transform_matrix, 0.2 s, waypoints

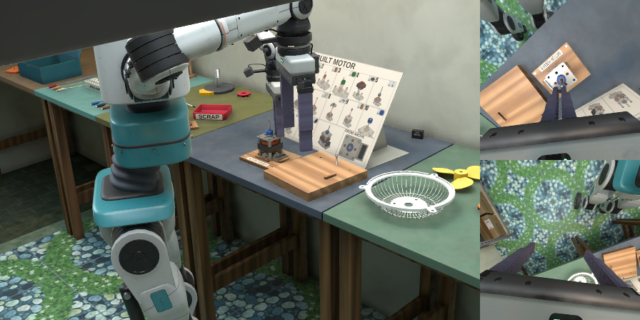R 331 -386 318, 0 0 -100, 0 100 0, 128. L 425 213 93, 0 0 -100, 0 100 0, 8. Base. Camera 46 -1541 771, 13 91 -39, 98 -17 -6
right matrix: -1.000 -0.002 0.001 0.331 -0.002 1.000 0.001 -0.386 -0.001 0.001 -1.000 0.318; gripper: 0.128
left matrix: -1.000 0.002 0.002 0.425 0.002 1.000 -0.002 0.213 -0.002 -0.002 -1.000 0.093; gripper: 0.008
base: 0.000 0.000 0.000

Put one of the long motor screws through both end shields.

right matrix: -1.000 -0.002 0.001 0.331 -0.002 1.000 0.001 -0.386 -0.001 0.001 -1.000 0.319
left matrix: -0.898 0.440 0.001 0.425 0.440 0.898 -0.003 0.213 -0.002 -0.002 -1.000 0.093; gripper: 0.000
